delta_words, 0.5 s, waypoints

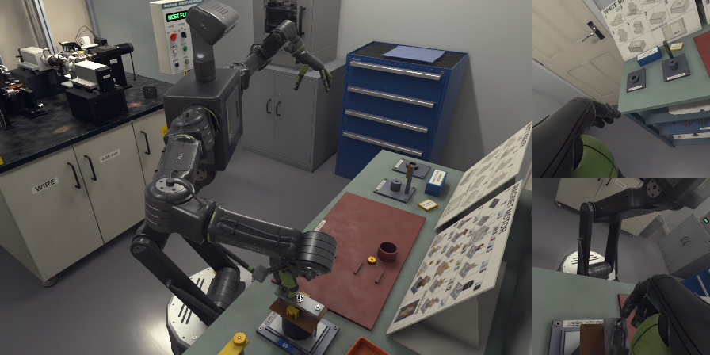R 30 663 581, 1 100 0, -40 0 92, 6, tips 18 32 106, 18 62 108, 7 43 74, -10 40 66, -21 39 59. L 166 469 1375, 0 100 0, -99 0 15, 96, tips 15 12 123, 21 -106 124, 4 -106 125, -13 -107 122, -28 -104 102. Base. Camera 775, -1 53 85, 100 1 0

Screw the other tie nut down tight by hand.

R left 2 down 1 away 1 tipnear 1 ccw 31 tipleft 1 open 1t500500500i500500500m500500500l500500500 L away 1t500500500 B500500500
